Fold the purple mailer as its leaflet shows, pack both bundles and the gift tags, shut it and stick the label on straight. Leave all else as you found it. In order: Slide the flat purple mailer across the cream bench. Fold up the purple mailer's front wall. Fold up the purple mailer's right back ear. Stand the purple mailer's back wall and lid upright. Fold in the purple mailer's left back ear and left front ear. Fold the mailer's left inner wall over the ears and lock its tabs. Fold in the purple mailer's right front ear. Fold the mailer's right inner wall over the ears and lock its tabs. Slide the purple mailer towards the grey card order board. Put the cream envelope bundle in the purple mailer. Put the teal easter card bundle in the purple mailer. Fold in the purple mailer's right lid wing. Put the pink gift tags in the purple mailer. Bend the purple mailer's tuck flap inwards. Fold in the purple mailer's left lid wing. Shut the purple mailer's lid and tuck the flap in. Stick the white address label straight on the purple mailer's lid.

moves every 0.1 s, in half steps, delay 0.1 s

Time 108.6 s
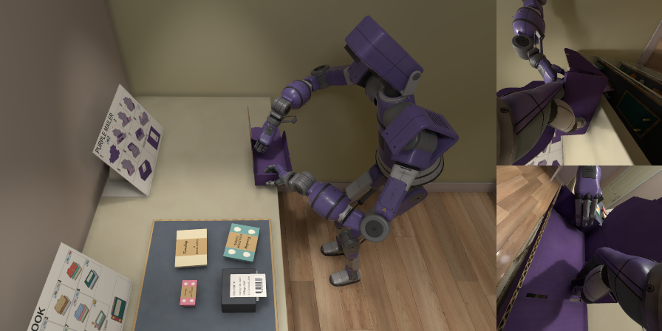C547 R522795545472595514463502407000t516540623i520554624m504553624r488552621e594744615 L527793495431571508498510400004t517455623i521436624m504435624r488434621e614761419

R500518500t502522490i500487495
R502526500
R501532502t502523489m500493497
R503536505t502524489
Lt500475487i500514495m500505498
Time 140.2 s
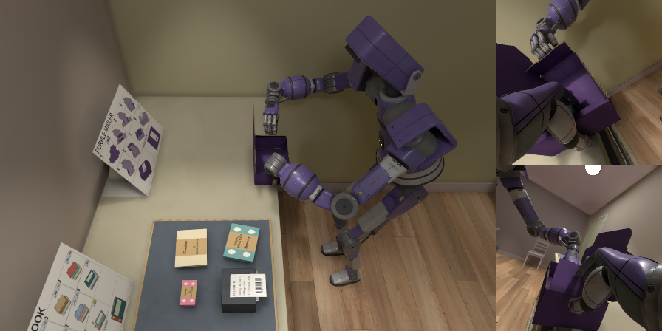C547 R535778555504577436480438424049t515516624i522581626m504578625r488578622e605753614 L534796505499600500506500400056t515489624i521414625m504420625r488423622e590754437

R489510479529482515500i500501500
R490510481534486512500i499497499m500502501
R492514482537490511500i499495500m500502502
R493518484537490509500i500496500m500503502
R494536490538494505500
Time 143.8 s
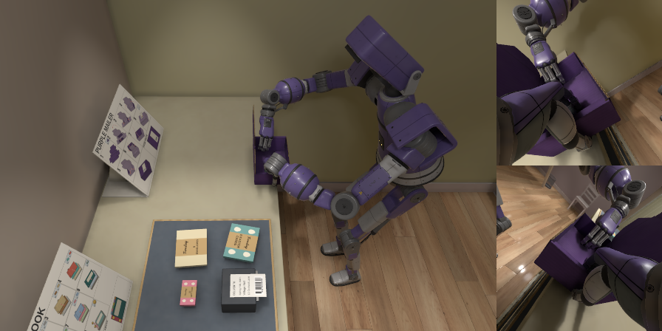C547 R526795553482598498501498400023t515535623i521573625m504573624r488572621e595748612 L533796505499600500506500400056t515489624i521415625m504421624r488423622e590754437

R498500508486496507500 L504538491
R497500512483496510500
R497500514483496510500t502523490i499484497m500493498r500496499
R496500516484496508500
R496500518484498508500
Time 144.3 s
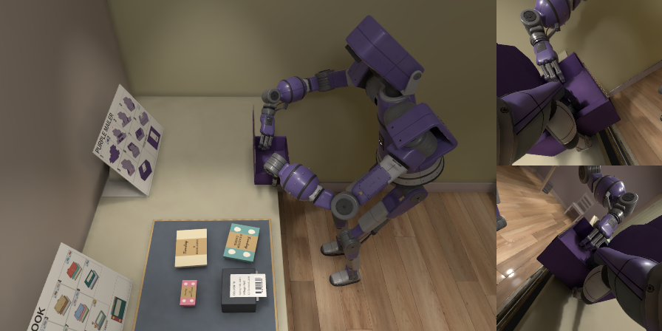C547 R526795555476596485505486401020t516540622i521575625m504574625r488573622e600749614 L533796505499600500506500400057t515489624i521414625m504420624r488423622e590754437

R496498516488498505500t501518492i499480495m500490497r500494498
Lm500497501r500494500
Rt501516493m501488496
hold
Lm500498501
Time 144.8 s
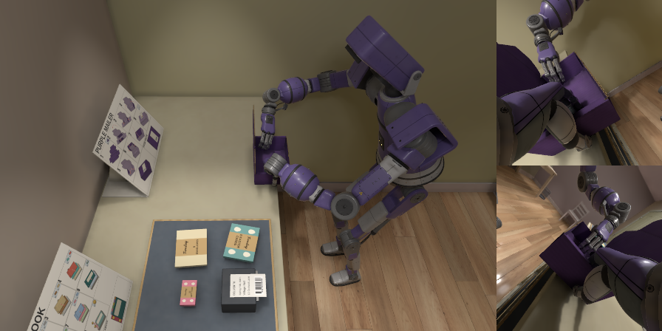C547 R526795555474594479508480402018t516542622i521575626m504574625r487573621e601749615 L533797505499600500506500400057t515489624i521414625m504419624r488417622e590754437

hold
Rt501514494
hold
hold
hold
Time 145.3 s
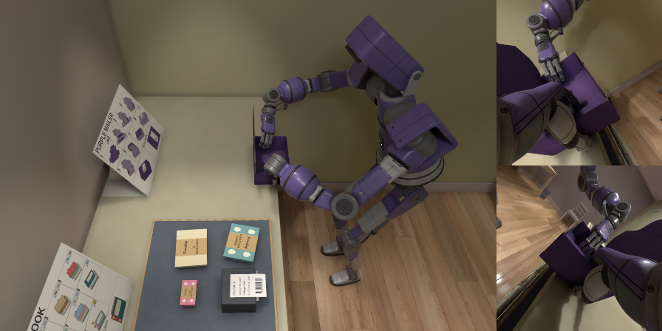C547 R526795555474594479508480402017t516542622i521575625m504574625r487573621e601749615 L533797505500600500506500400057t515489624i521414625m504419624r488417622e590754437

R496496501507504497500t500510496i500485497m500492498r501496499
R493498494516506493500t499504499i500489498m500494498r501497499
R494500492524506487500t498501500i500492499m500496499r501497499 Lm500500501r500504500
R492502490531506483500t498501500i500494499m500498499r500498500 Lr500506500
R493504488535508482500t499501499i500496499r500499500
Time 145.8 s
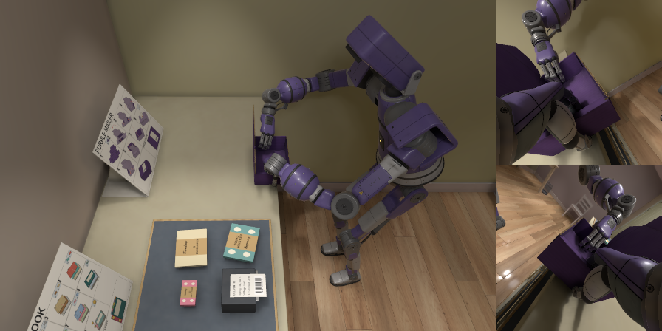C547 R526795554479597492504492400019t516538623i521573625m504572624r488571620e596747613 L534797505499600500506500400056t515489624i521414625m504420624r488419622e590754437

R493506488533508483500t499502499i500498499m499500500r500501501
R494506492521504489500t499502499i499500500m500501500
R495506497i500501500
Rt499503499m500502501r499500500
Rt499502499
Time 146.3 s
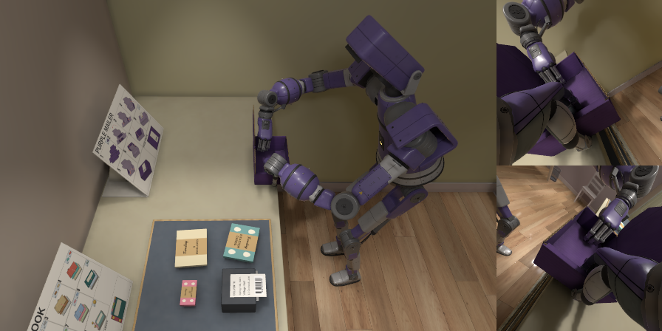C547 R526795553489599511500511401023t515535624i521573625m504573624r488571621e590746610 L533797505500600500506500400056t515489624i521415625m504420624r488423622e590754437

Rt500505499i500499500
Rt501514495i500494499m500497499r500498500
Rt502524490i499489497m500494498r501497499
Rt502527488i499487497m500493498r501496499
Rt502525489
R496502499498500500500m501496499
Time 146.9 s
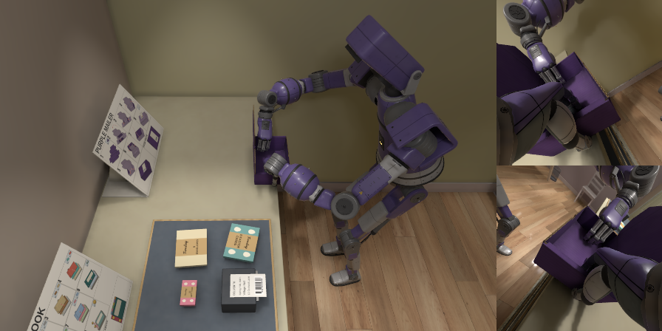C547 R526796553489599511500511401019t515536623i521571624m504571624r488569621e590746610 L533797505500600500506500400056t515489624i521415625m504420624r488423622e590754437

R498502501494500499500
R497502503494500501500
R497502505494500501500t502524490m500495499r500497500
R497500505493500503500
R496500507494500501500
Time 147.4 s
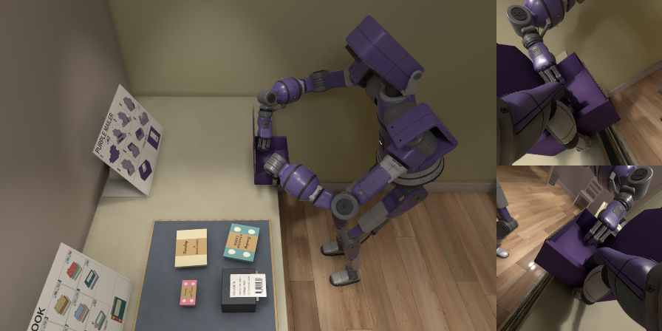C547 R526795554488599505501505400018t516539623i521572625m504572625r488570622e591747611 L533797505500600500506500400056t515489624i521414625m504420624r488423622e590754437

Rt502521491i500486497m500494498r500495499
R495500503500500500500t502521491i500485496m500492498r500494498
hold
hold
hold
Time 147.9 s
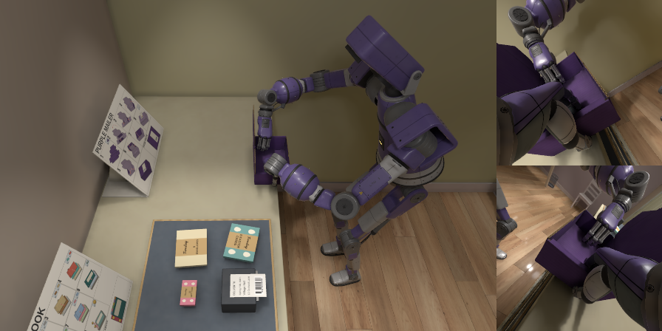C547 R525796554488599504501504400016t516540623i521571625m504571625r487570621e592747611 L533797505500600500506500400056t515489624i521414625m504420624r488423622e590754437

hold
hold
hold
hold
hold
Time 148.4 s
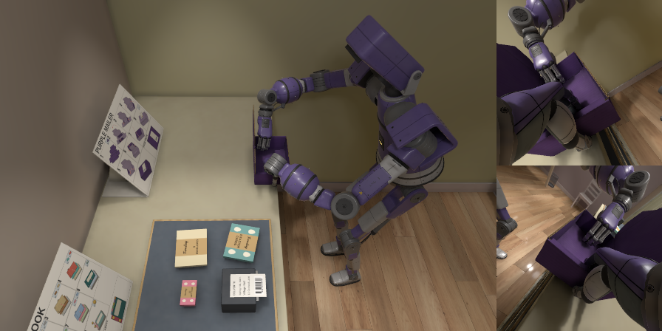C547 R525796555488599504501504400014t516541622i521570624m504570625r487569621e592747611 L533797505500600500506500400056t515489624i521414625m504420624r488423622e590754437

hold
hold
Rt501519492i499486496m500493497
hold
hold
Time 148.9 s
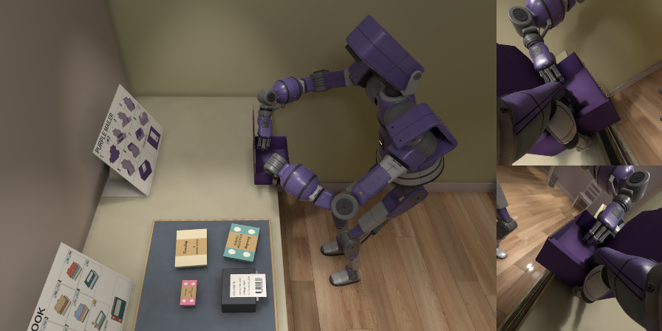C547 R525796555488599504501504400013t516541622i521569624m504570624r487569621e592746611 L533797505500600500506500400056t515489624i521414625m504420624r488423622e590754437

hold
R496500499
hold
R496500501492500500500
R497500503481498502500
R497502505477498503500
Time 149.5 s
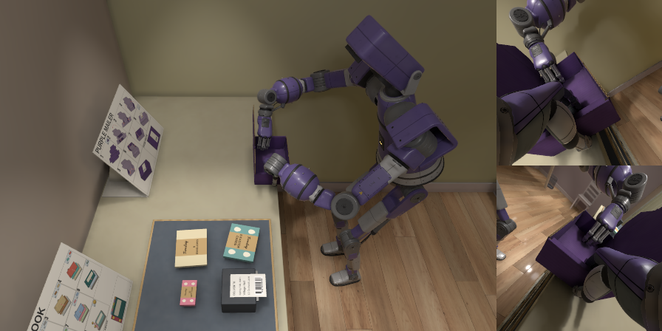C547 R525796555487599496502496400012t516542622i521569624m504569624r487568621e593747611 L533797505500600500506500400056t515489624i521414625m504420624r488423622e590754437

R496502507477498501500
R496502507477498501500
R496502507477498501500t501516493i500486496m501493498r500495499
R497502505485498501500
R498500501
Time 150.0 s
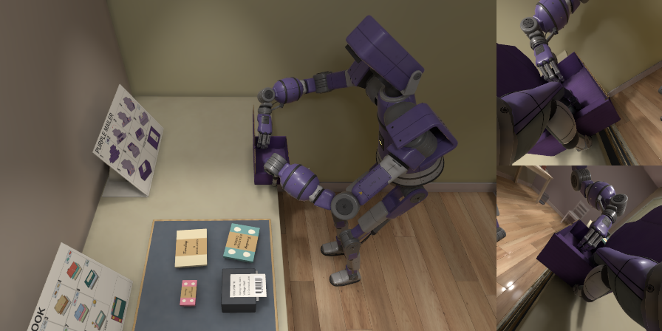C547 R525796556486597480504480402009t516544622i521568624m504569624r487569621e596749611 L533797505500600500506500400056t515489624i521414625m504420624r488423622e590754437

hold
Rt500514494m500493498r501494498
Rt500512495i500489497m500494498r501495499
R497500497502502500500t500504498i500496499m500498499r500498500
R497500495506502499500t500499500i500501500m500501500r500501500
R498502491513502499500t500499500m500502500r499502500
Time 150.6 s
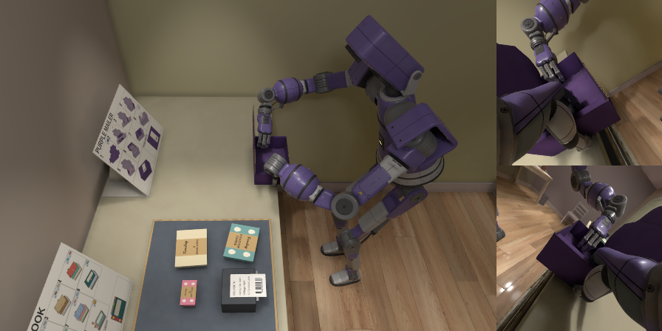C547 R525796555486598483503484401012t516542622i521569624m504569624r488569621e596749612 L533797505499600500506500400056t515489624i521415625m504420624r488423622e590754437

R498502489517502498500i500501500
R500502490517502496500m500501500
R500504490517502496500i500499500m500498500r500498500
R500504490519502496500t500504499i500498500m500497500r500497500
R499504487517502496500t500505498i500496500m500496500
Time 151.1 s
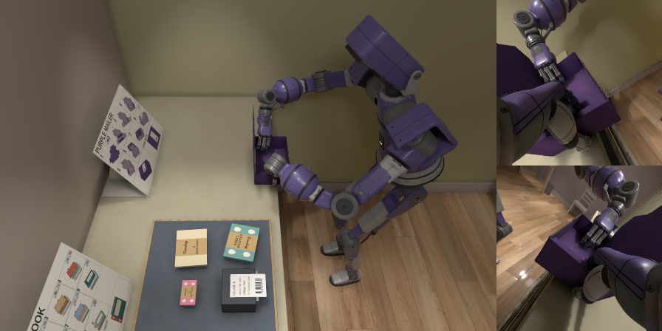C547 R525796554488599498501499400015t515538623i521568624m504568624r487568621e593747611 L533797505500600500506500400056t515489624i521415625m504420624r488423622e590754437

R498504489511502496500t501507498i500496500m500496500r500498500
R499504494504500499500i500496500
Rt501510497
Rt501511497
Rt499500500i500503501m500500501r501498500
Rt500497501m500497501r501495500
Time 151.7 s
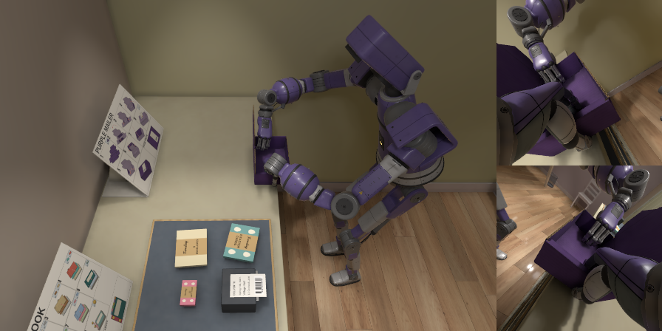C547 R525795554489599504500504400012t515537624i521565625m504565624r487566621e591747610 L533797505500600500506500400056t515489624i521415625m504420624r488423622e590754437

Rt500497501
Rt500498500m500496500r500495500
Rm500495500r500495500
hold
Rt501511497i500494499m500499499r500499500
Rt502523492i499488496m500497497r500498499
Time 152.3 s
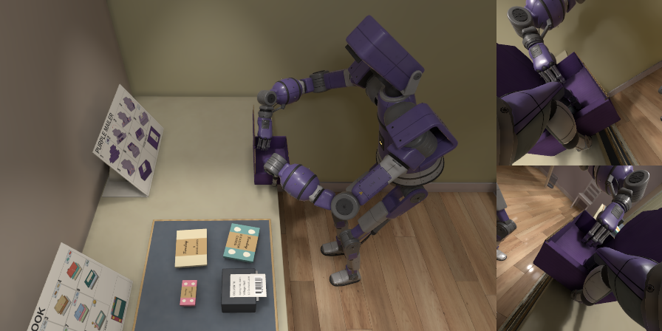C547 R526796553489599504501504400015t515533624i521566625m504560626r488559622e591747610 L533797505500600500506500400057t515489624i521414625m504420624r488423622e590754437

Rt504531486i499484494m500494496r500497499
Rt504528488i499489496m500492497r500495498
Rm500492497r501494498
hold
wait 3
R498502501492500500500
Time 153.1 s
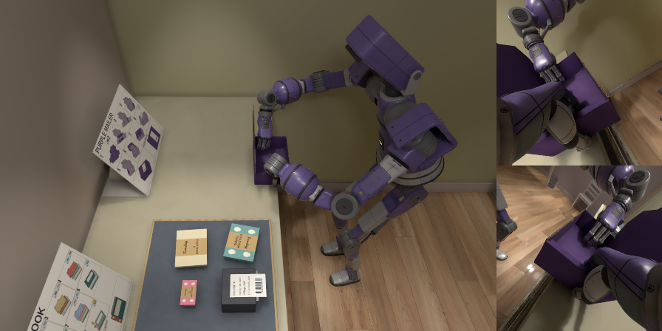C547 R526796553489599504501504400009t515537624i520560624m504561625r488560622e591747610 L533797505500600500506500400056t515489624i521415625m504420624r488423622e590754437

R497502505484498500500
R497502505480498499500t503525489r500495498
R497500505479498501500t503523489
R496500507479498501500t503522490
R496500509481500502500r501494498
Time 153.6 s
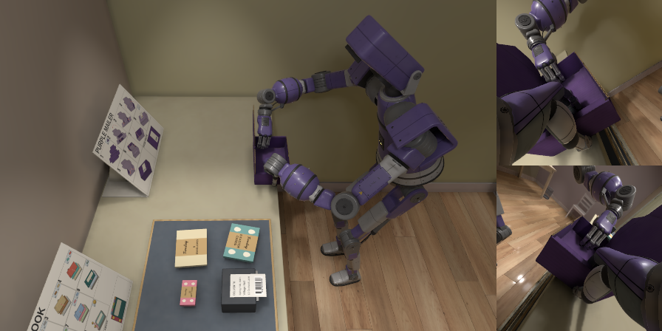C547 R526796555488598487504487401004t515541623i520559624m504560624r487559622e594748611 L533797505500600500506500400056t515489624i521415625m504420624r488423622e590754437

R497500505485500501500t503521491m501493497r501493497
Rt503521491i500489496m501491496
hold
hold
R500498502501502515500t502518492i500490496
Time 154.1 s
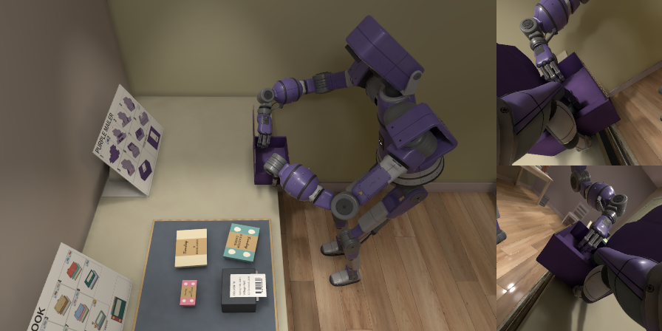C547 R526796555487597481504481402004t515541623i521560624m505560625r488560622e595749611 L533797505500600500506500400057t515489624i521414625m504420624r488423622e590754437

R500496502503502531500t501514495i500492498m500492497
R502494500503502540500t501511496i500494498m500493497r500493497
R500494500501502539500t500509497i500495499m500494497
R500494500501502539500t500509497i500496499e545494527
R500494500501504539500t499508497i500497499m500495498r501494498
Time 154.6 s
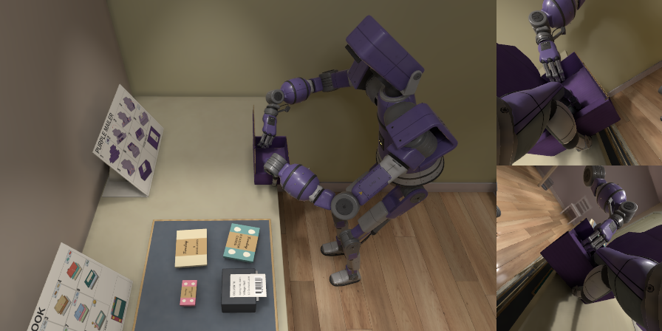C547 R526795555455588484509486401005t517539624i521560624m505559625r487559622e606749617 L533797505500600500506500400056t515489624i521414625m504420624r488423622e590754437

R500494500501504539500
R498492501501502537500t498508497r501495498
R498494501502500525500i499498499
Rt497507498
hold
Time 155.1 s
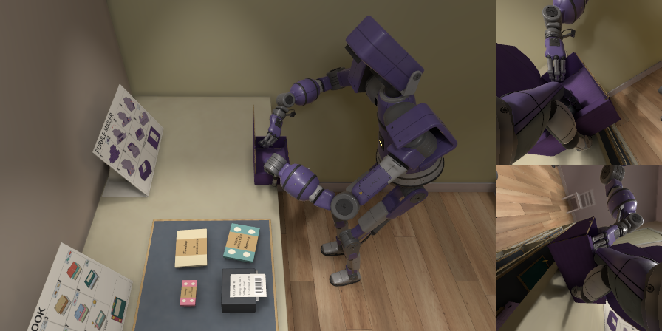C547 R525794554438577486511490401006t516539624i521560624m505559625r488559622e614749620 L533797505500600500506500400057t515489624i521414625m504420624r488423622e590755437

hold
R498500501500502502500t498514494i500494498m500494497r501494497
R498500501499502504500t500523490i500489496m500491496r501492497
R497500503499500504500t500524489i500488496
R497500503499500506500t500523490m500490496
R499506504498500508500r500492496
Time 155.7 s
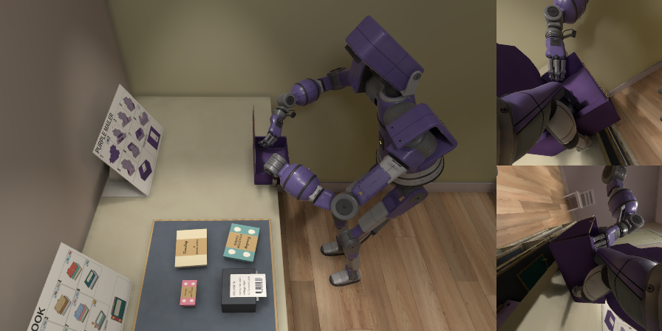C547 R525794555436575486511490401004t516540623i521559624m504559625r488559622e615749620 L533797505500600500506500400057t515489624i521414625m504420624r488423622e590755437

R500512502499500512500t499522490m500490495
R500518502499500514500r501491496
R499524504499500514500
R499526504500500510500
R497526503502500509500t503526488m500492497r500496498
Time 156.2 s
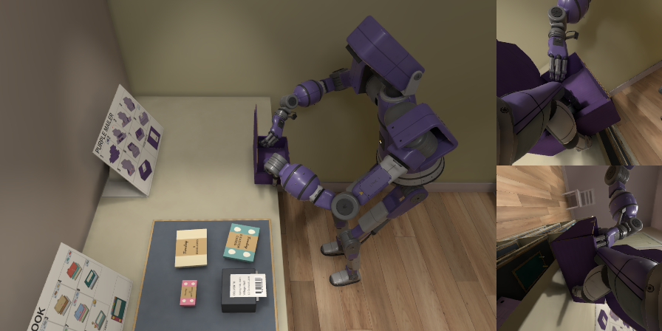C547 R525794555430570485511489401004t515540623i522559624m504559625r488560622e618750620 L534796505499600500506500400057t515489624i521414625m504420624r488423622e590754437

hold
hold
R498530501
R498534501
hold
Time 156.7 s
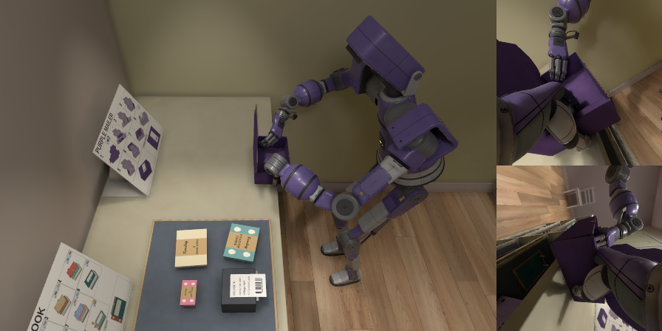C547 R525794555430570486510490401003t516541623i522559624m504560626r487561622e618750620 L534796505499600500506500400057t515489624i521414625m504420624r488423622e590755437

Lm501498501r500494499
hold
hold
R496528501504496499500 L512492493t500502501i500500501m500495502r500496500
R494524499508498485500 L522448493t500513500i500490500m500486501r500487500
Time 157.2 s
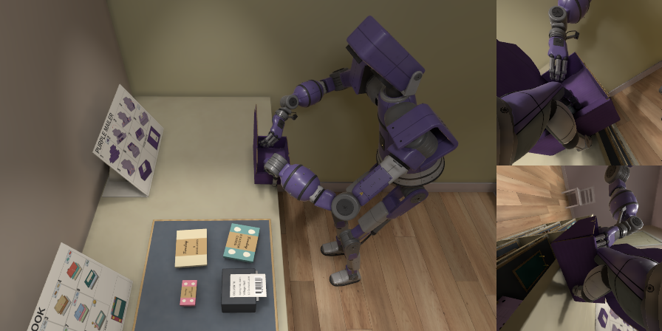C547 R525794555433573487509491401003t515541623i522560624m503560626r487561622e616750620 L535796504500600498506498400058t515489624i520414625m504418625r488417621e590755436

R494518499507498481500 L525410498t501522498i501480497m500478500r500481499
R494514499507500479500 L530402493496496499500t501523496i500478496m500475497r500478498
R494510499508500473500m501491496r501497499 L524434469498482500500t500517496i500484496m500482497r500483497
R494508499509502471500 L510468447498470500500t500510497r500489498
R494506499509502469500 L505488433500462498500
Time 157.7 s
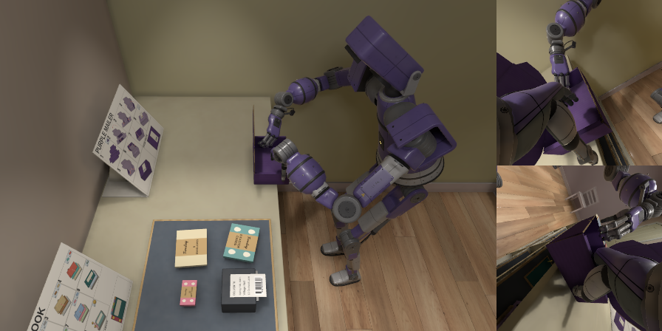C547 R525794555450586492508495400003t516541623i522560624m504559625r488559621e607748619 L541777498500600495518495402096t515516621i521389621m504389623r487389619e592750427

R495504497509502469500 L504492429500460498500t500502499
R495502497509502469500 L504492429500460500500
R495502497507502469500 L504492431500462500500
R494504499505498479500 L502496431500460500500
R494508499502494490500 L498498432500460500500
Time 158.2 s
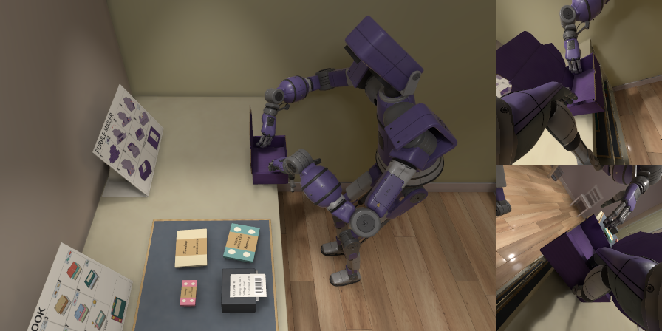C547 R524793554471596498508500400003t516541623i522560625m504559625r488559621e597747614 L542774479502600496552495415096t515517620i521389621m504388622r487387619e604749414

R492510498501494496500i499487495m500493498r500499500 L486500437500462500500
R488510497501494496500 L472502442500462500500
R490510498501494496500 L457504447500462498500
R490508498500494498500 L447502453500462500500
R492508498500492498500t500525487m501493497 L441502453500462500500
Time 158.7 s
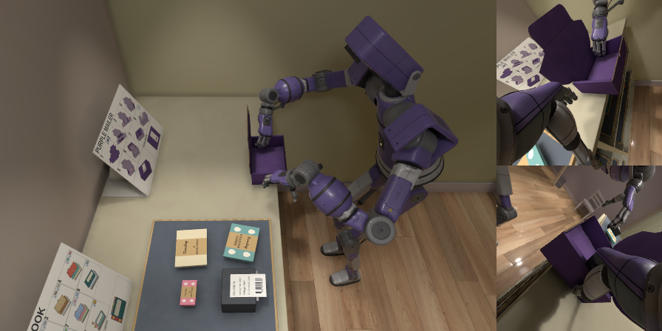C547 R522793554471596496513500401003t517541623i522560625m503559625r488558621e594748612 L536774465503600497576496436096t515518620i521389621m504388622r487387619e608748409

R490508498501492496500 L441502453500462500500
R490508498501492496500 L443502456500462500500
R492508498500494498500t500524488i498485494 L443502456500462502500
R494506499500496498500 L445502454500462502500
L445502456500462502500
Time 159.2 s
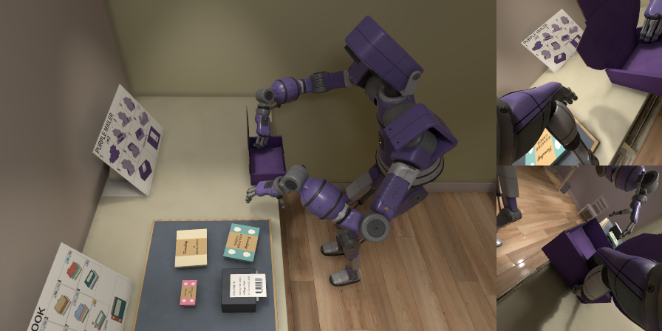C547 R519794554472596494519500402003t517542623i520561625m504559625r488558621e591748610 L520774452504600499595496469096t515518620i521389621m504388622r487387619e604747412

L443502456500460502500
L443502456500462500500
L443500454500462500500
L445500456500462502500
L443502454500462502500
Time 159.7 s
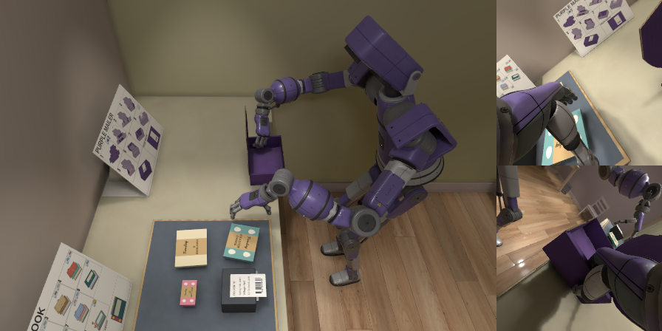C547 R519794554472596494519500402003t516542623i520561625m504559625r488558621e591748609 L506774441504600501600496501096t515518620i521389621m504388622r487387619e595745418

Rt499523488i500484494 L448502459500466502500
L467500474500478502500
hold
hold
hold
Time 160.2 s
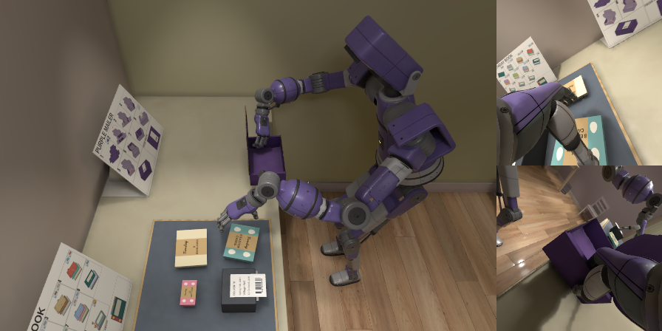C547 R519794554472596494519500402003t516542623i520561625m504559625r488558621e591748609 L497774434503600502598497521096t515518620i521389621m504388622r487387619e591743421

hold
hold
L502502500
hold
hold
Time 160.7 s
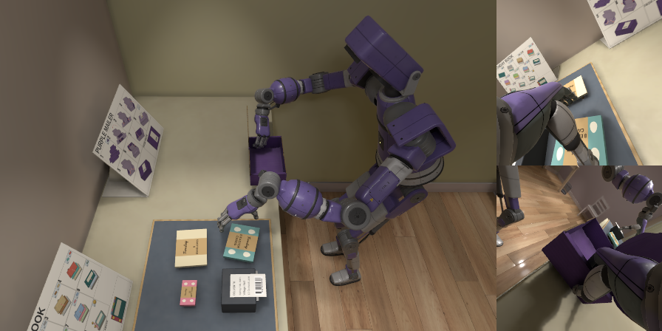C547 R519794554472596495519500402003t516542623i520561625m504559625r488558621e591748609 L497774434502600501598497521096t515518620i521389621m504388622r487387619e591744421

L500500500
hold
Rt498523489
B502502499
B506506497
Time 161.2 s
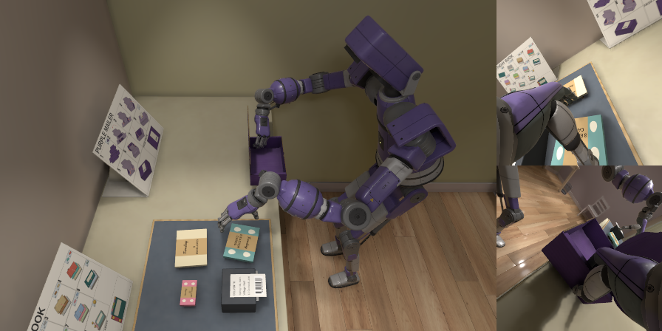C547 R519794554473596495519500402003t516542623i520561625m504559625r488558621e591748609 L497774434502600501598497521096t515518620i521389621m504388622r487387619e591744421

B512513493
B519519489
B525525486
B530530484
B533533482
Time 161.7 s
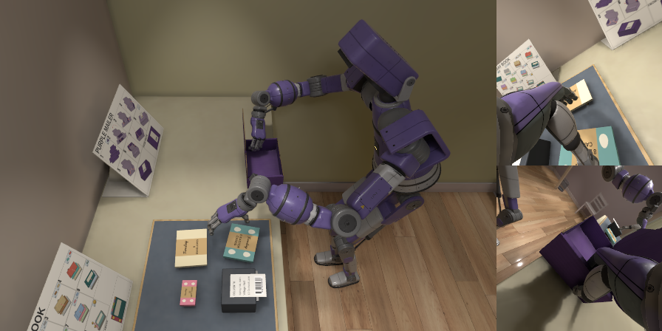C547 R511794546472596496514500401003t515541623i520560625m504559625r488559621e586748600 L483774428502600501599497516096t515518620i521389621m504388622r487387619e578744411

B534534481
B535534480
B534533481
Rt499524488m500494498r499499500 B531530482
B526526485
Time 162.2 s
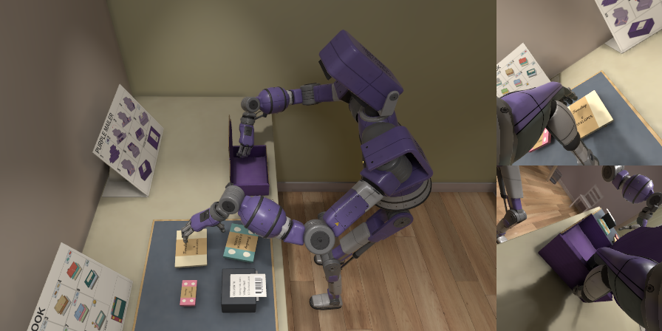C547 R498794536472596498508500400003t515541623i520560624m504559625r487559621e576748584 L462774420503600501600497509096t515518620i521389621m504388622r487387619e555744397

B520521489
B514515492
B508508495
hold
hold
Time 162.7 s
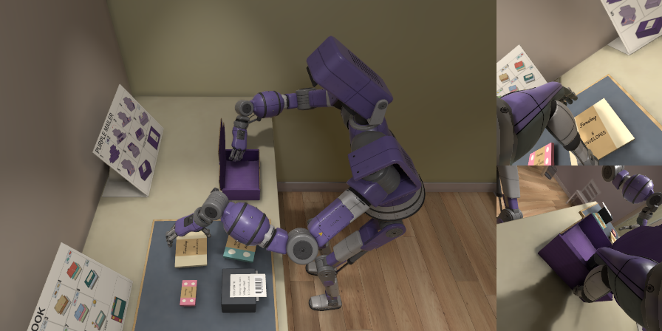C547 R494794533472596498506500400003t514541623i520560625m503560625r487559622e572748579 L455774418503600501600497507096t515518620i521389621m504388622r487387619e546744392

hold
hold
hold
R492500497500502500500 L498540504500500504500t500505497i500494496m500494496r500494496
R485500493500506500500 L497576506497500508500t500507496
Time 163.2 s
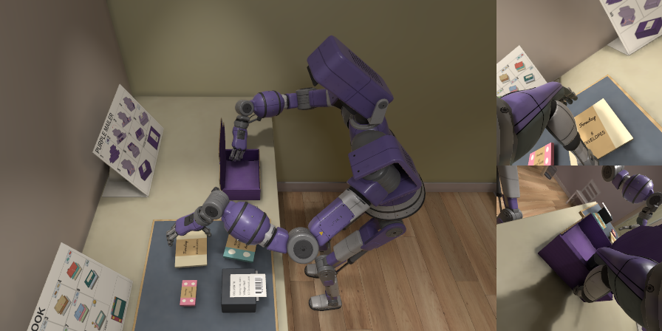C547 R493794533472596498505500400004t514541623i520560625m503560625r487560622e572748579 L455776419501600501600499507096t515518620i521387620m504387622r487386618e547745392

R479502490500508500500 L500578504497498506500
R477502488500506500500 L498548500500498504500
R477500490500506500500 L498534502
R479500492500506500500 L500528502
R486502495 L500518500
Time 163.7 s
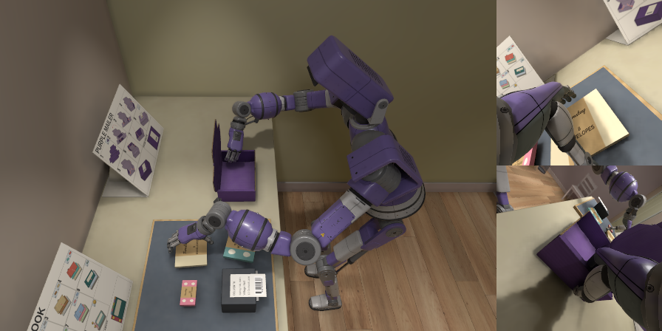C547 R488794531472596500499500400004t513541623i520560624m503560625r487560622e568749576 L455791419499600500600501508096t515524616i521383617m504382618r487382615e550750394

Rt502524489i500486494r501496499
R498502500500502500500
hold
hold
Lt500498501i500502502m500503502r500503502
Lt500492505i500508505m500508505r500509505
